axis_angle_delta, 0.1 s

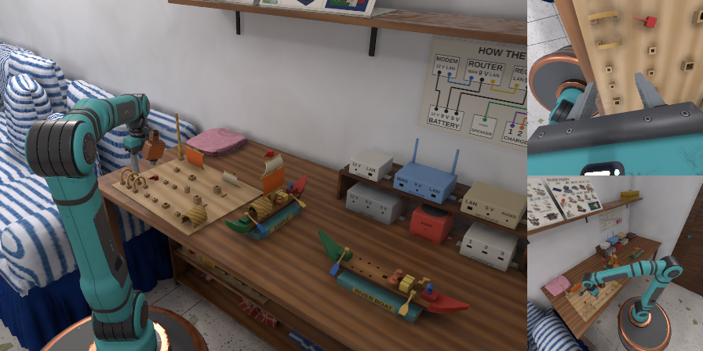R 388 312 908, 0 -1 -100, 100 9 0, 62. Base. Camera -299 -938 1609, 63 61 -48, 69 -73 -1

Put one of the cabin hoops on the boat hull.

position: -0.5 4.5 -2.3; rotation: 0.09 0.03 -1.00 4.7
base: 0.0 0.0 0.0
